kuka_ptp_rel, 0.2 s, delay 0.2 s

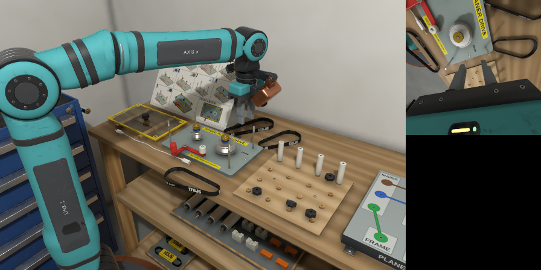R joints 32 -5 102 0 83 77, 524 -285 150, 0 0 -100, 95 -32 0, 35. Camera -297 -589 612, 75 42 -51, 46 -89 -5

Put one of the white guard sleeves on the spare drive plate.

PTP_REL {A1 1.52, A2 1.51, A3 -1.55, A4 -0.34, A5 0.33, A6 -20.73}
